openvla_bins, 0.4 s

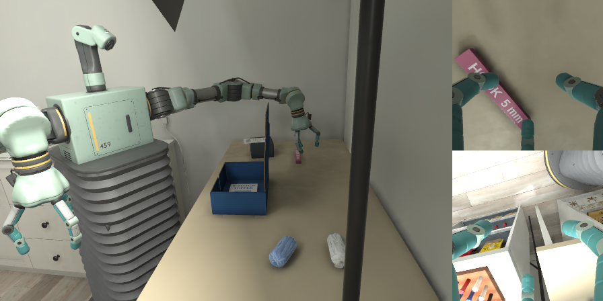R -349 176 580, 8 94 32, 83 -24 51, 95, tips 0 -56 146, 48 27 146, -48 28 147. L 373 -20 1315, 30 92 26, 93 -22 -30, 79, tips 0 47 146, 41 -24 146, -41 -24 147. Base. Camera 1273, -9 -94 -32

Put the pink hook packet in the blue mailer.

128 128 128 128 128 128 171 128 128 128 128 128 128 128 128 128 119 132 133 131 122 138 97 128 117 119 120 133 119 137 133 119 128 128 128
